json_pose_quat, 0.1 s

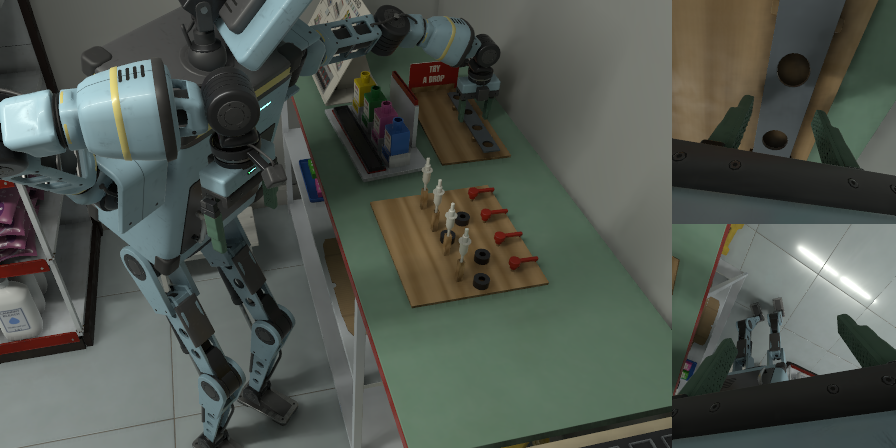R 357 -244 428, 0 0 -100, 0 -100 0, 110. L 299 803 37, -1 0 -100, 71 71 -1, 64. Base. Camera 888 -787 1091, -42 62 -67, 83 56 0
{"right": {"position": [0.357, -0.244, 0.428], "rotation": [0.000, 1.000, 0.000, 0.002], "gripper": 0.110}, "left": {"position": [0.299, 0.803, 0.037], "rotation": [0.003, -0.381, -0.924, 0.003], "gripper": 0.064}, "base": [0.000, 0.000, 0.000]}

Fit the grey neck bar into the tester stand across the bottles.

{"right": {"position": [0.356, -0.244, 0.429]}, "left": {"position": [0.298, 0.804, 0.028], "rotation": [0.003, -0.382, -0.924, 0.002]}}
